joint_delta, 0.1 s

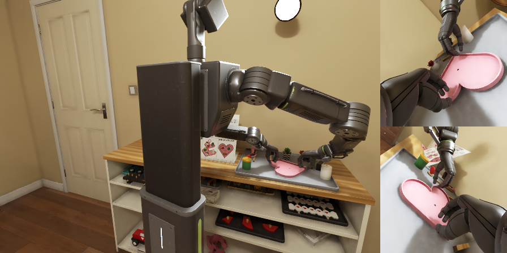R joints 53 59 -84 62 149 -49 -107, 519 -343 36, 16 20 -97, 35 90 25, 11, tips 13 28 103, 20 53 105, 5 52 104, -8 34 55, -18 33 49. L joints 48 -4 -82 68 11 -48 44, 507 -193 40, 21 -4 -98, -72 67 -18, 11, tips 13 -28 104, 20 -53 105, 5 -52 104, -9 -34 55, -18 -33 50. Torso joints 770. Base. Camera -544 -389 463, 80 56 -22, 57 -82 -2

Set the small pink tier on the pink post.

R463476538463487491484494t501506498i500496499m500497499r500500499l500500500 L505496470472496528530503t500502501i500500501m501499501r500500501l500500500 B500500500
